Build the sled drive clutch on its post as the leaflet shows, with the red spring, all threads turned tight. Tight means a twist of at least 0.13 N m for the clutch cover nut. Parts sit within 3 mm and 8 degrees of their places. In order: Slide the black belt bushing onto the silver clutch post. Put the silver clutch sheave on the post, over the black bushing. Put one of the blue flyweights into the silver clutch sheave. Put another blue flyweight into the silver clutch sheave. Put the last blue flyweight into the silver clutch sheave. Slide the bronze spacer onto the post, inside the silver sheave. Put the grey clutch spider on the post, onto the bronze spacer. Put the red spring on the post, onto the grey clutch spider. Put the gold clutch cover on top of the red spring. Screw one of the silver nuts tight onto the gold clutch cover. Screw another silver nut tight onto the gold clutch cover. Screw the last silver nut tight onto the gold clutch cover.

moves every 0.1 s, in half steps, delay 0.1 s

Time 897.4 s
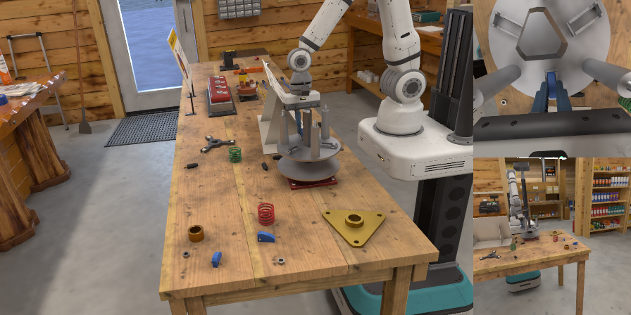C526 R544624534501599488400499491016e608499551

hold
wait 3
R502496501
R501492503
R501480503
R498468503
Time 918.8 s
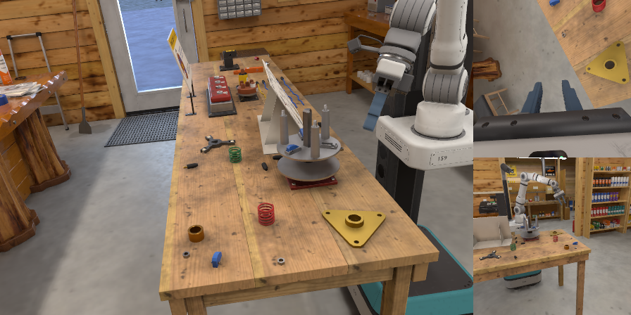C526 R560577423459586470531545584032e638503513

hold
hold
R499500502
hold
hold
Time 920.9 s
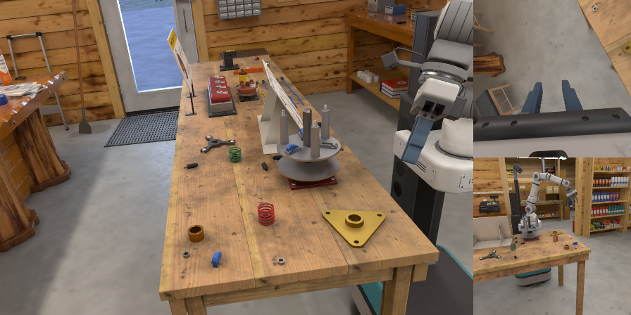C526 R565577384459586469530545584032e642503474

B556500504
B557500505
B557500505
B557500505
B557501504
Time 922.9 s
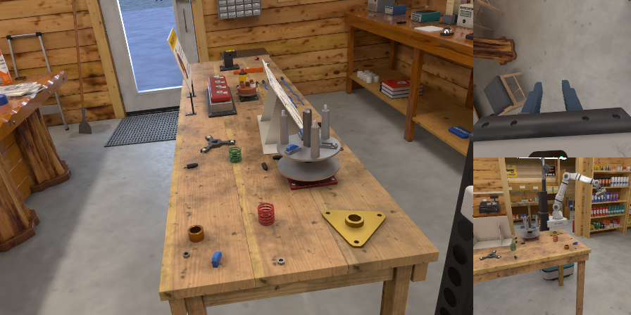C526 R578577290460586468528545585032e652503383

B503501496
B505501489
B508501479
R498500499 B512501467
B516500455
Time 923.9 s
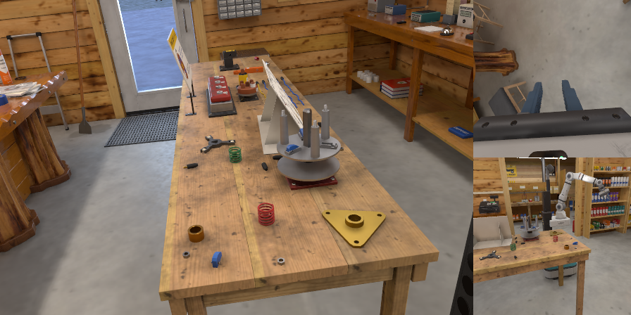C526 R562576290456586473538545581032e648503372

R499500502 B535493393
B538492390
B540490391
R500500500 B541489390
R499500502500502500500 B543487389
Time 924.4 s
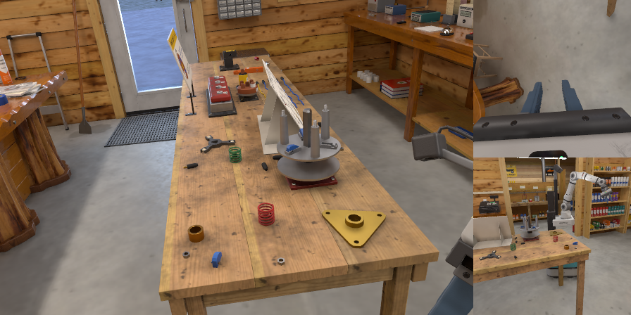C526 R531577306451586486559545568032e636503362

B543486395
R499502497 B542486398
B542483402
B544479409
B543480408
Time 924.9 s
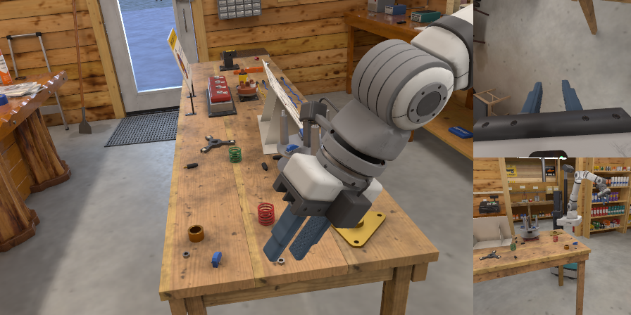C526 R501576338448586504578545543032e618503355

B543479409
B544474418
B540476419
B537476421
B538471435
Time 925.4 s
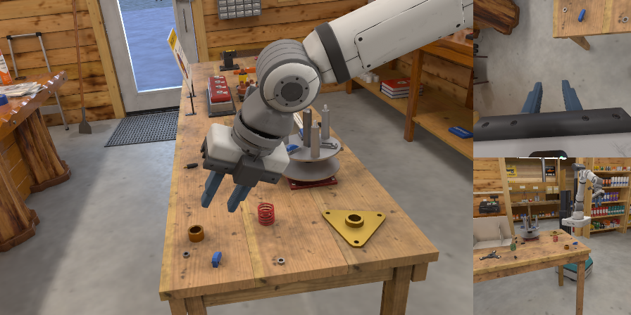C526 R483578373453586520588544515032e600503352

B534471440
R500500500 B529473443
R509488497 B527470452
R494504501500498500500 B523468459
B519469462
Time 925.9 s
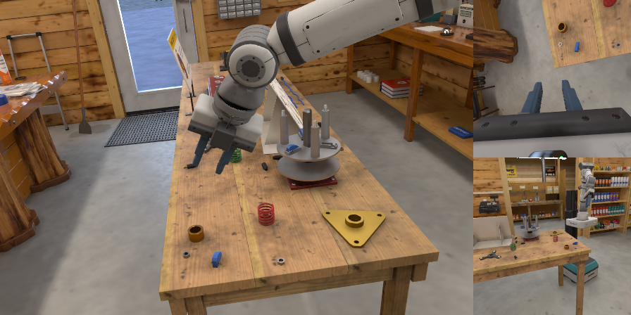C526 R476576399458586530589545495032e585503352

R507494497 B515467469
B511466479
B506466487
R504496498 B503465497
hold
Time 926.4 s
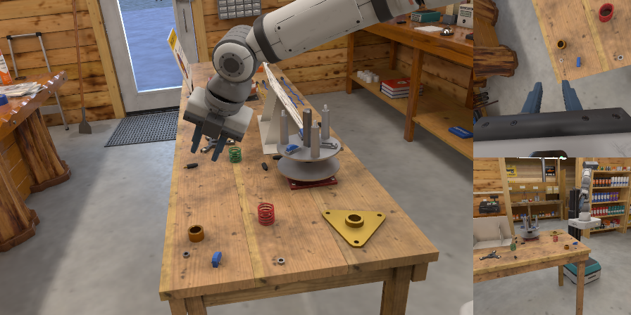C526 R475577415462586535588545485032e577503354

hold
hold
R503498499
hold
hold
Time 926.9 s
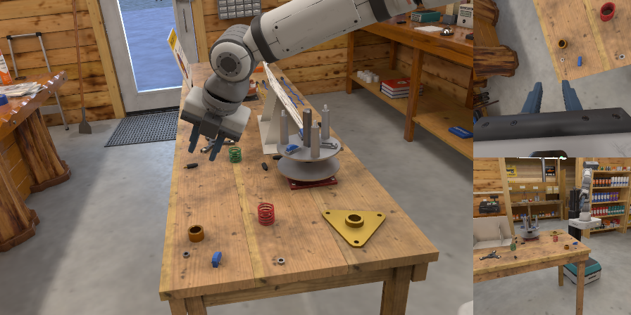C526 R473577414462586535588545485032e576503354

R499508502 B500500500
R498520503
R492542504
R501556516500502500500
R505574525
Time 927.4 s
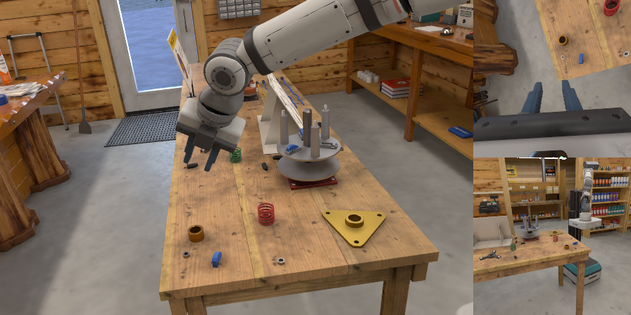C526 R471582412462586534588545486032e574503354

R494596523499502497500
R491614520497502493500
R493622517495500489500
R497626515489500480500
R495626514484500474500
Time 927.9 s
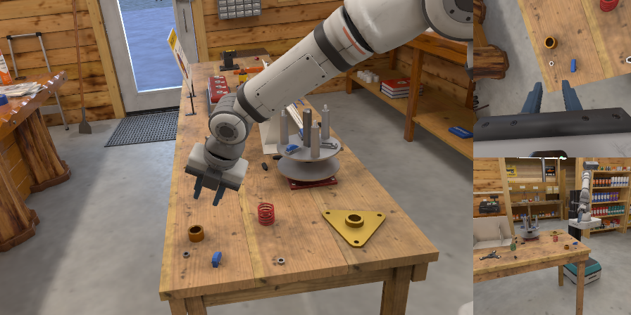C526 R471609419467589533590539484032e563510361

R495620514480500469500
R499606512479500466500
R502586508483500469500
R502568504484500474500
R502546501486500481500
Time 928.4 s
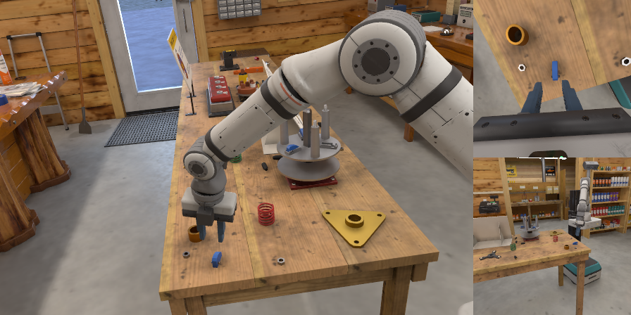C526 R470637422494598518597510479032e544528374

R502528501492500487500
R499512502497500493500
R500504500
hold
hold
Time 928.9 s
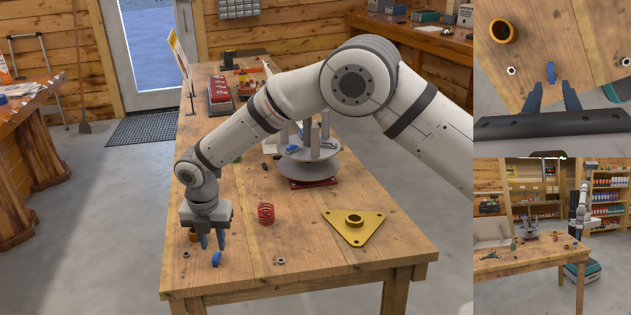C526 R471643422502599513598500479032e538535377

R499506502
R499514504
R502526508500502500500
R502534511
R502538511
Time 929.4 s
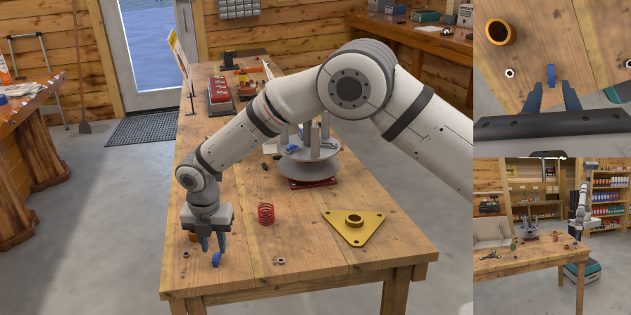C526 R471646423502599513598500478032e538537378

R502532511
R503520507
R501510503
hold
hold
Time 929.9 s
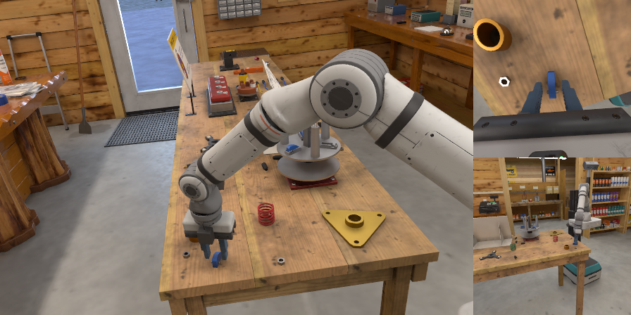C526 R471652425502599513598501478032e536541380

R500500500500500500468
hold
hold
hold
hold
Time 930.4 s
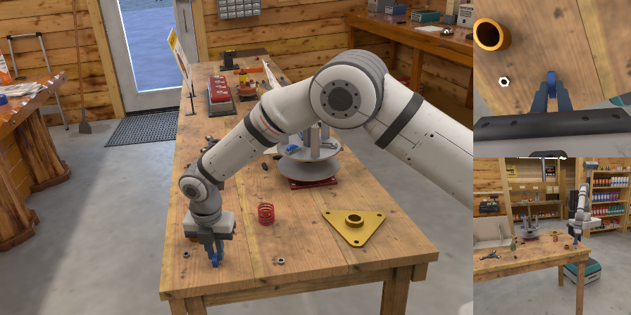C526 R471652425502599513598501478012e536541380

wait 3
R500496500
R502492501
R502482501
R501474503499502502500
R503464507501508503500
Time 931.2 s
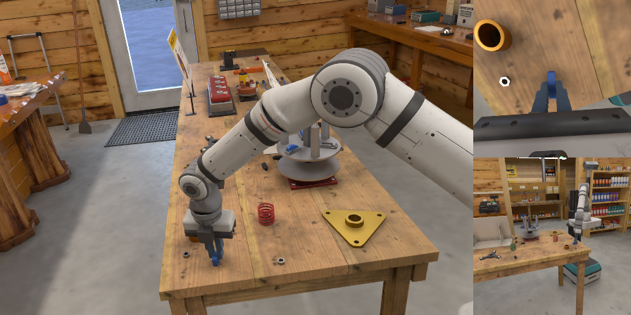C526 R471651425502599513598500478011e536540380

R508456510501516506500
R515446517503524509500
R521440526504534512500
R527440535504544515500
R532442542504554519500
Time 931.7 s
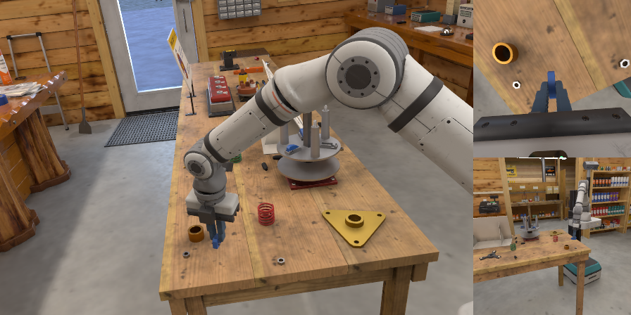C526 R474639429498599514592507462011e542533380

R536444547505560525500
R538444550504564529500
R539444553503564531500
R539444553502564533500
R539444553501562534500
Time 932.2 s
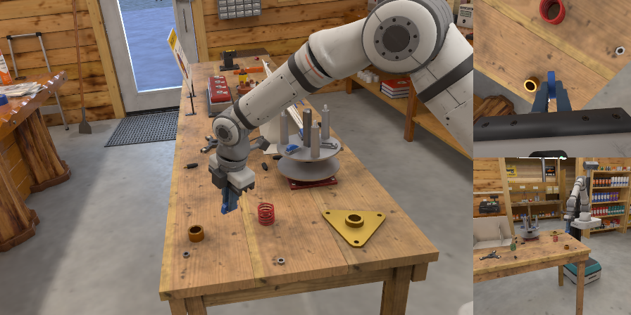C526 R483625441484596521556526421011e555522380

R539446553499562536500
R540448554499562536500
R542450556498562535500
R545452555496560534500
R549456556495560533500
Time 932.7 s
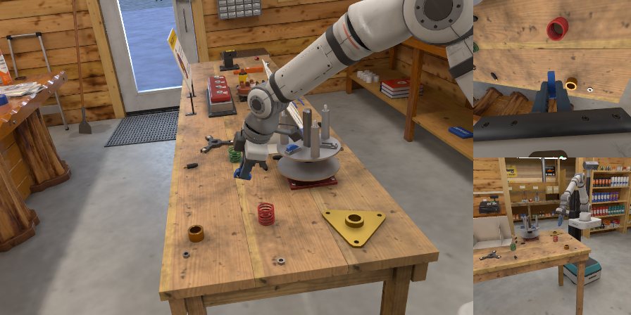C526 R493611456469589533496534406011e568514379

R552460558491560530500
R555466557490562529500
R557468559488562528500
R558470557486560527500
R558470557488560528500
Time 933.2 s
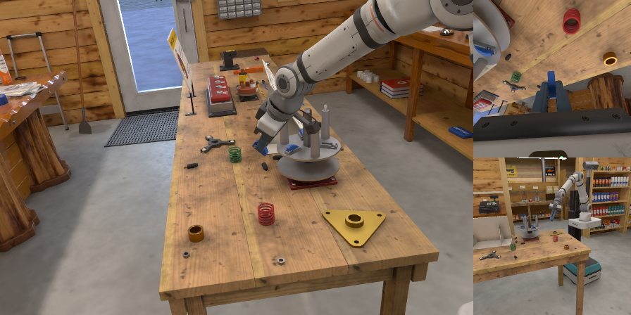C526 R506601471466583544440517422011e577511379

R557470559488560528500
R558468557488560528500
R561470556487560530500
R562470555487560530500
R562470555484560530500
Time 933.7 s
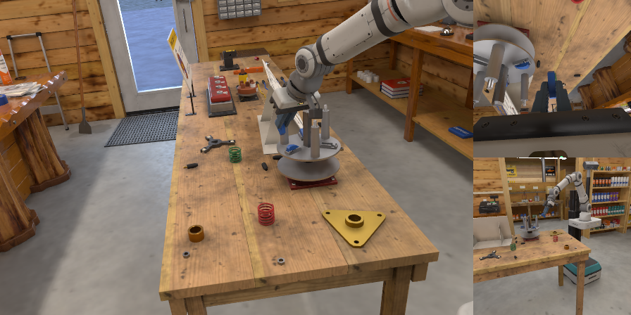C526 R521593486471581551407489464011e582510382

R563470553482560529500
R563472553482558529500
R564472551482558529500
R564470551484558530500
R564470551484558530500
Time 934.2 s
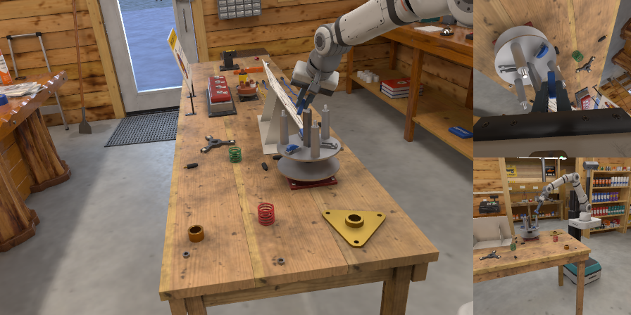C526 R538586500476582551409462519011e587512388

R563474550484558530500
R556486546481558531500
R550498537480558530500
R541518528475556526500
R531536522470556526500
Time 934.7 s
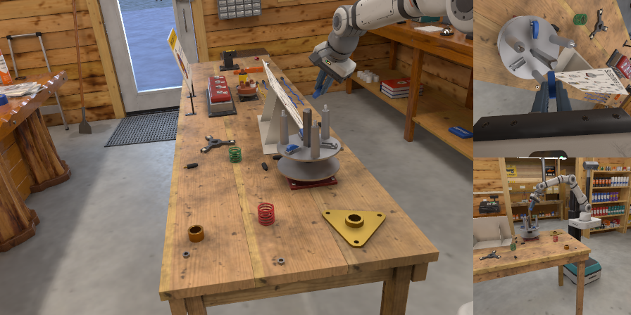C526 R553581512480585549445449566011e591517396

R519558511467556523500
R512572504463556518500
R505584496461556514500
R502590494460556512500
R501586491463554508500
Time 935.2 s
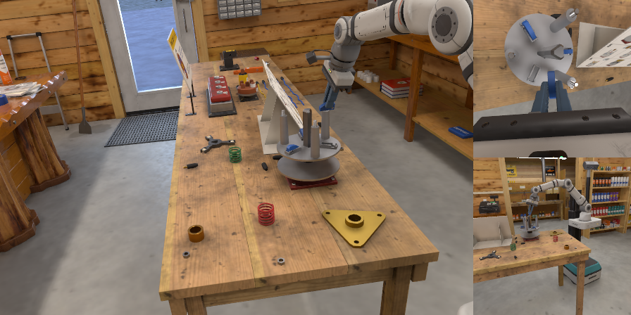C526 R558596515483594530495469595011e591528409

R503576492466548503500
R502562494473540501500
R501550496481532499500
R501532496487524498500
R499520497491514499500
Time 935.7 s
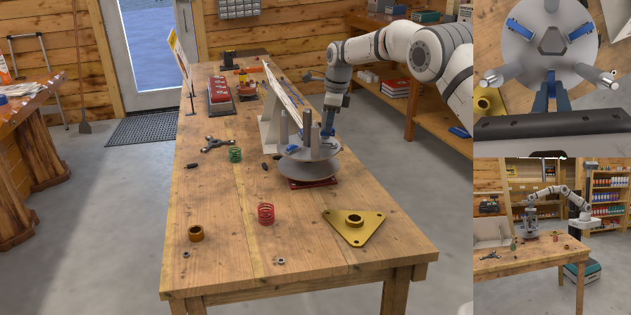C526 R558615513488599509534496594011e588542419

R500510500496506499500
R500502500
hold
hold
R499502497500502500500
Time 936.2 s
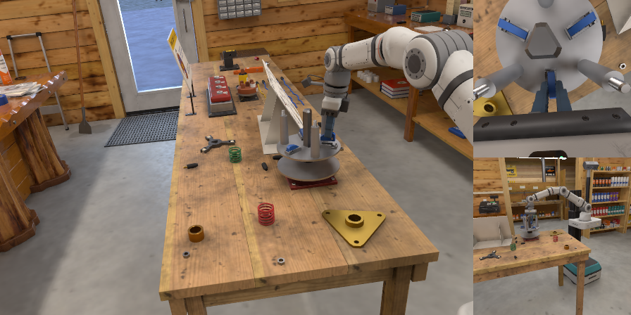C526 R558618513489599506540499591011e588545421

R502506494500504500500
R502508494
R502506497500502500500
R501504498
hold
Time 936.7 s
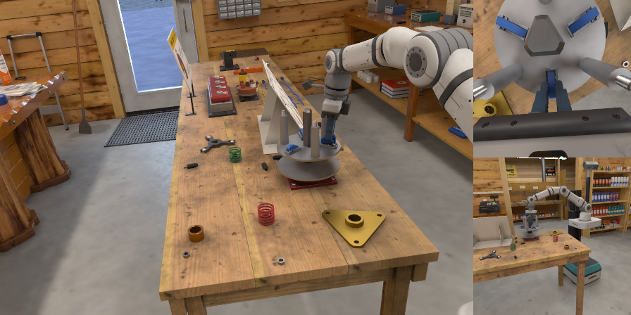C526 R559620512489599506542499591011e588544421

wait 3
R500500500
R500504500
R500508500
R500510500
R500510500
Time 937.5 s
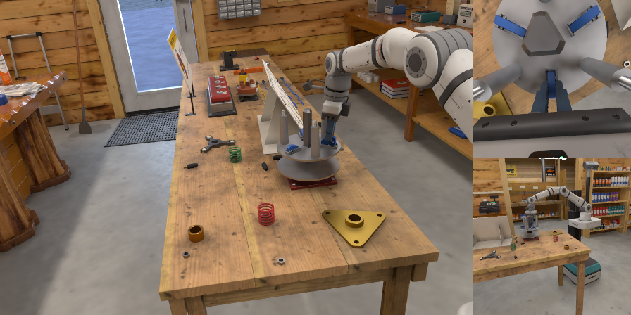C526 R559621512489599506542499591011e588544421

R500510500
R500510500
R500510500
R500508500
hold
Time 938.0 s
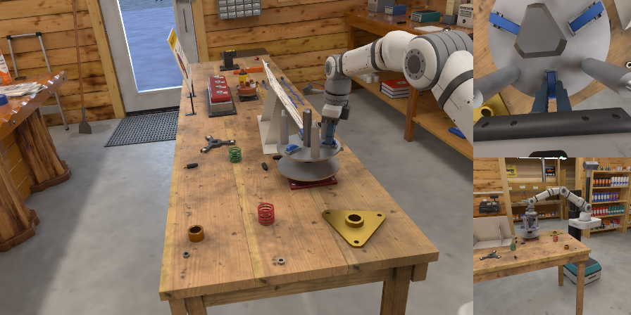C526 R559624512489599506542499591011e588545421

hold
R501502498500500500512
hold
hold
R499500502
hold
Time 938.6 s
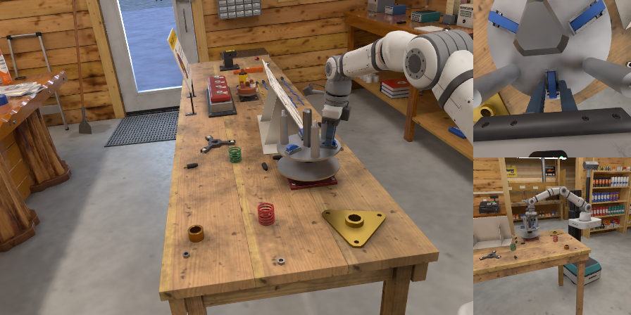C526 R559624512489599506542499591023e588545421

hold
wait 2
R500496500
R501492498
R501480498
R504468498
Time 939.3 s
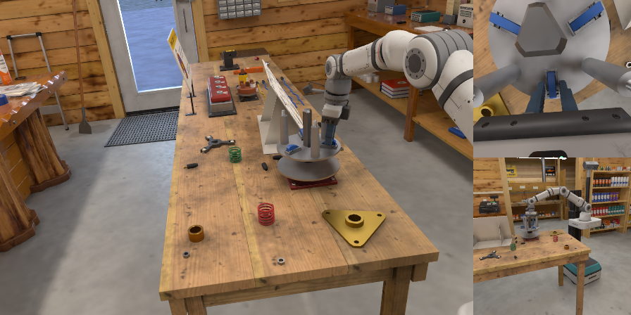C526 R559623512489599506542499591023e588544421

R507450497
R508436496
R503420495503500502500
R497412493508498506500
R487410491516496509500
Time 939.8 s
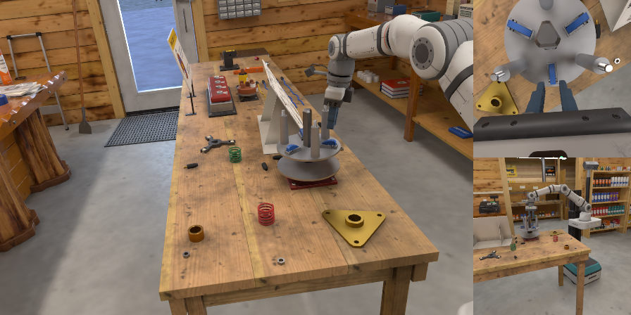C526 R560608511488599508542498591023e589539418

R475414487524494511500
R455430481527492516500
R438450477528488519500
R421476470526484523500
R410498462522480525539
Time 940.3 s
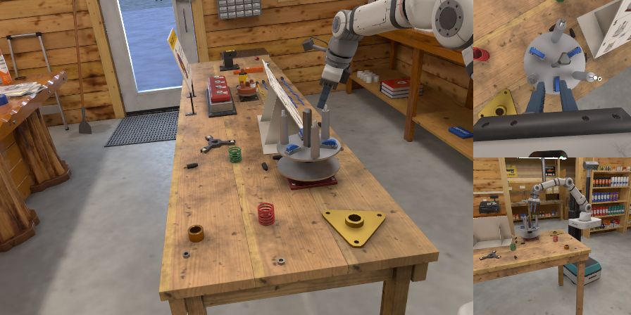C526 R550590506473593527536484592023e590523404

R401524454513478523500
R397542449502478521500
R392556445495476518500
R394560442493476517500
R395562437491476516500
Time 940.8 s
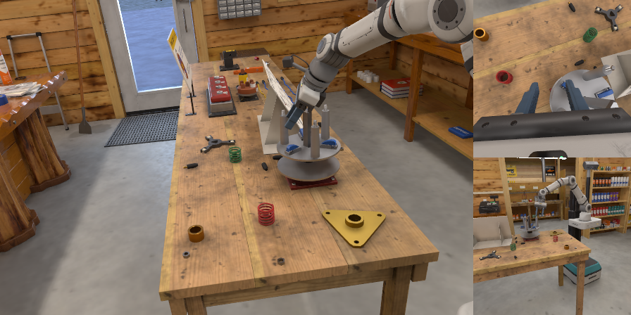C526 R523599493451584524521484597049e586519397

R396564436487478515500
R396566436487478515500
R398566437489478516500
R402564435490478518500
R403566436492480519500
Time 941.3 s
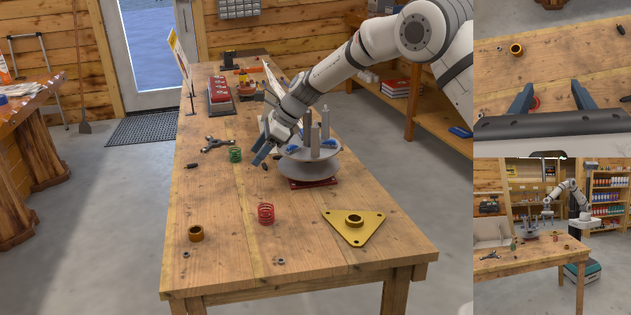C526 R497616476437578505502496600062e575526401

R404568434494480520500
R404568434494482523500
R411564439497482522500
R422558444498484520500
R435548453498488518500
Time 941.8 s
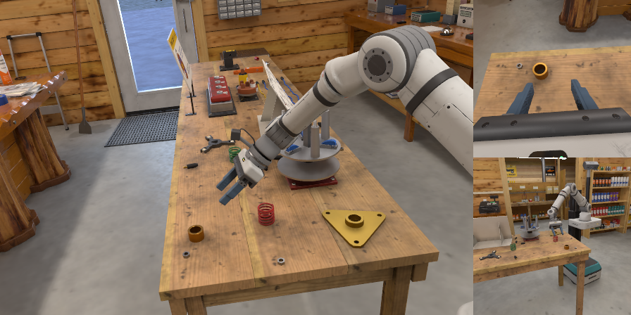C526 R473633460425565489485499599062e562538405

R450538463497490515500
R465526476498492511500
R479516485498496506500
R488506492
hold
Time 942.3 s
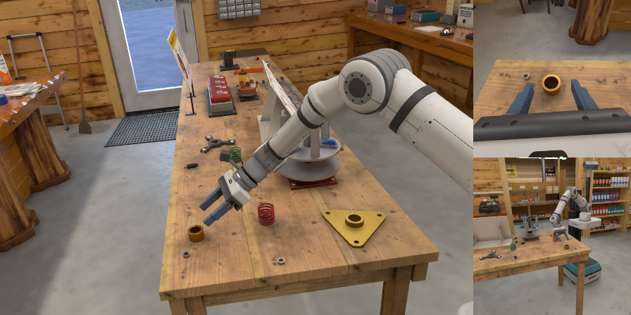C526 R462641452420557483479500598062e554547407

R500500500
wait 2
R498504499
R494512498
R486522495
R482530495502498501500
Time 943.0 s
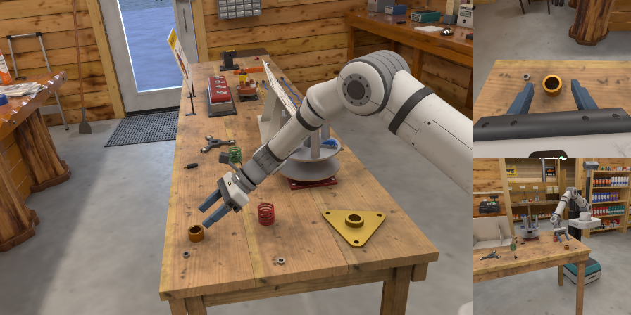C526 R462642452420557483479500598062e553548407

R477534494
R477536494500500500500
R480530494
R485522497
R491514499
